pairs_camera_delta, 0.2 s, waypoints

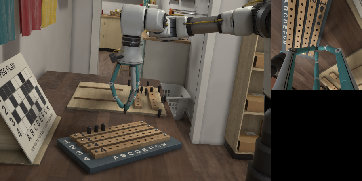R -34 50 1115, -9 96 27, -37 -28 88, 9, tips 0 -11 199, 9 5 199, -10 5 199. Base. Camera 453, 9 -96 -27

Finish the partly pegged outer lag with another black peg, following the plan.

position x=-6 y=+20 z=-20 rotation rx=-0.2 ry=-0.3 rz=+0.2 grip=-9 thumb thumb_x=+0 thumb_y=+6 thumb_z=-2 index index_x=-9 index_y=-4 index_z=-3 middle middle_x=+9 middle_y=-5 middle_z=-4 | base forward=+0 left=+0 turn_left=+0.0
